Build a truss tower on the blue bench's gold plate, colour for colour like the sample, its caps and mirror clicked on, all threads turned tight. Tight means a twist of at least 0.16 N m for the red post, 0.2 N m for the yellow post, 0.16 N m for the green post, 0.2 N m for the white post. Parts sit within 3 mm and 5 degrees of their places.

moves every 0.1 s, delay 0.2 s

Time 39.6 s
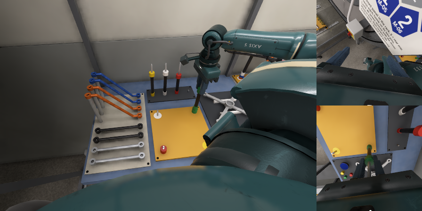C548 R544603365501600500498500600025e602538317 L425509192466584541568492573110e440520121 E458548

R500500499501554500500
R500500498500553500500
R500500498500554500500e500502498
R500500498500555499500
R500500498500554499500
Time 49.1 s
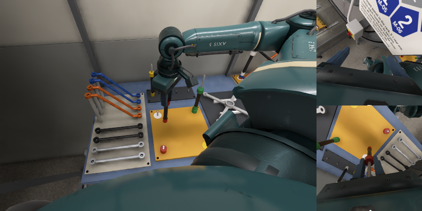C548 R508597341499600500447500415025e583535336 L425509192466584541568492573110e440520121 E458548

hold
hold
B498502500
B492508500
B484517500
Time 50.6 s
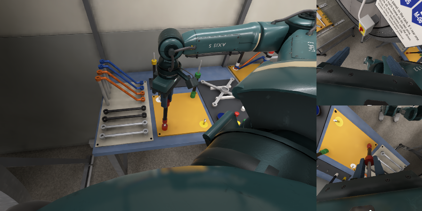C548 R508597341499600501448500415025e583535336 L425509192466584542568491573110e440520121 E458548

hold
hold
hold
R500502499
R500503497
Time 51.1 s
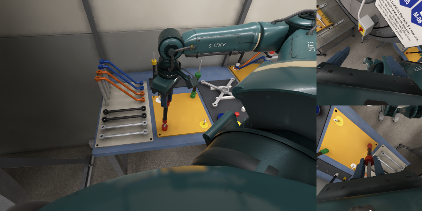C548 R507597341499600500448500415025e583535336 L425509192466584541568492573110e440520121 E458548

R500503497
hold
hold
hold
hold
R500500501
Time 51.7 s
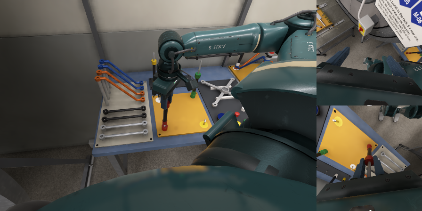C548 R507598340499600500448500415025e583535336 L425509192466584541568492573110e440520121 E458548

R501502501
R501504501499500499500
R500505500
R500506500
R500506500
R500505500
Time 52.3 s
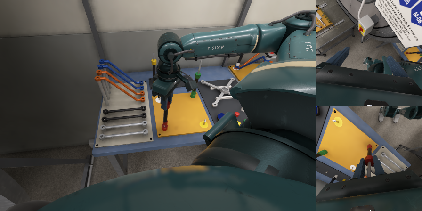C548 R508600340500600500448500415025e582536336 L425509192466584541568492573110e440520121 E458548

R500505500
R500505500
R500505500
R500500500
R501500501
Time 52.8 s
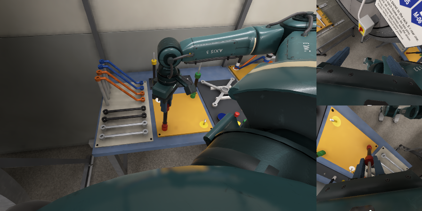C548 R508603340500600500448500415025e582536337 L425509192466584541568491573110e440520121 E458548

hold
hold
hold
hold
R501500501500512500500
R501500501500525499500
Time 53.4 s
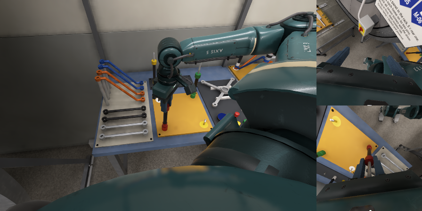C548 R508603340500600500448500415025e582536337 L425509192466584541568492573110e440520121 E458548

R501500502500539499500
R501500502500550499500
R501500502500556499500
R502500502500557499500
R502500502501557499500
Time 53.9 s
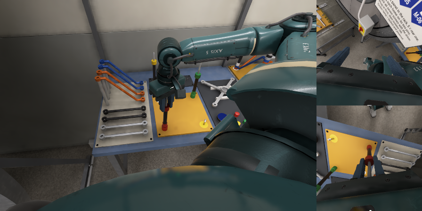C548 R507603340500600499407500462025e582537337 L425509192466584541568491573110e440520121 E458548

R502500502501557499500e500499501
R502500502501557499500
R502500502500557498500
R503500502500556498500
R503500502500556498500
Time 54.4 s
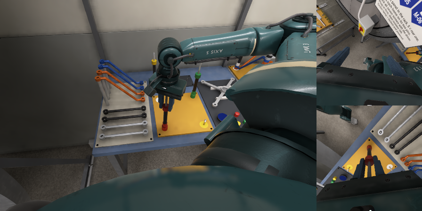C548 R507603340499600499421500561025e582537337 L425509192466584541568491573110e440520121 E458548

R503500502500558498500e500498501
R503500501500558498500
R503500501500556498500
R503500501500556498500
R503500501500556498500
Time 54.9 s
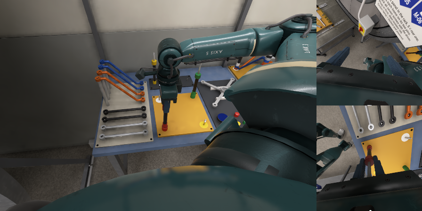C548 R507603340499600500513501599025e582537337 L425510192466584541568491573110e440521121 E458548

R503500500500557499500
R503500500500557499500e500497500 Le501500500
R503500500499557499500
R503500500499556499500
R503500500499556499500
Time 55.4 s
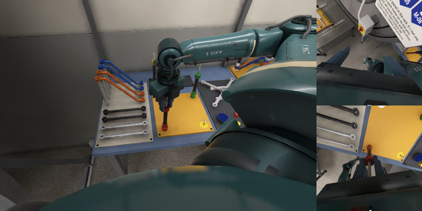C548 R507603341499600500592501540025e582537337 L425510192466584541568492573110e440520121 E458548

R502500500500556499500
R502500500500557499500
R502500500499556499500
R502500500499552499500
R501500500500534499500
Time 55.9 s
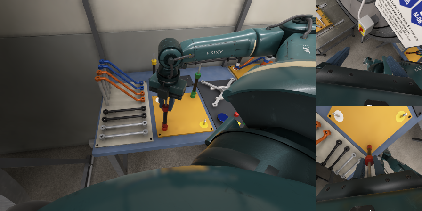C548 R507603341499600500581500441025e582538336 L425510192466584541568492573110e440520121 E458548

R501500500
hold
hold
R501500500500500499512
hold
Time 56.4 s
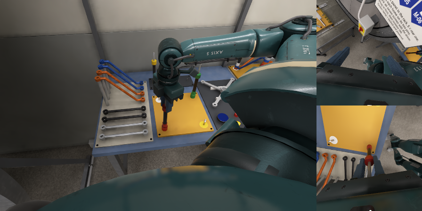C548 R507603340499600500552500414025e582538336 L425510192466584541568492573110e440520121 E458548

hold
hold
R500500500500488500500
R500500500500467500500e500497501
R500500500499452500500
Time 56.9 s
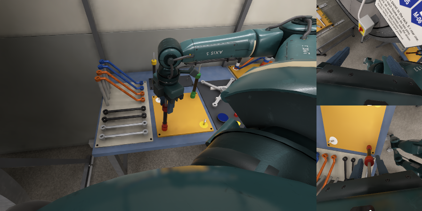C548 R508603340500600500553500415037e582538336 L425510192466584541568492573110e440520121 E458548

R500500500499447500500
R500500500500446500500
R500500500500445501500
R500500500500445501500
R500500500500446500500
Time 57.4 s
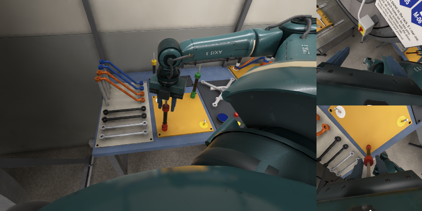C548 R508603340500600499599500489037e582538336 L425510192466584541568492573110e440521121 E458548

R500500500500447500500e499497501 Le501500500
R500500500500445500500
R500500500500445501500
R500500500500447500500
R500500500500447500500
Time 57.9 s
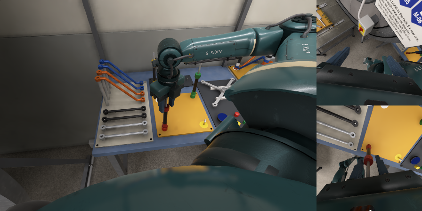C548 R508603340500600500561500579037e582537337 L425510192466584541568492573110e440520121 E458548

R500500500499446500500
R500500500499446500500
R500500500500445501500e500497501
R500500500500446501500
R500500501500447500500
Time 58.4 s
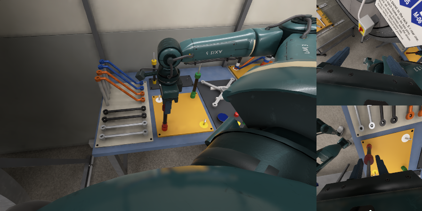C548 R508603340501600499467501594037e582537337 L425510192466584541568492573110e440520121 E458548

R500500500500446500500
R500500500500446500500
R500500500500446500500
R500500500499446500500
R500500500499446500500
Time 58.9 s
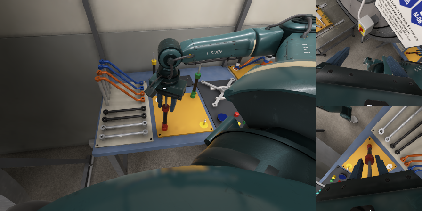C548 R508603340500600500403500523037e582537337 L425510192466584541568492573110e440521121 E458548

R500500500500446500500e500497500 Le501500500
R500500500500458500500
R500500500500479500500
hold
R500500500
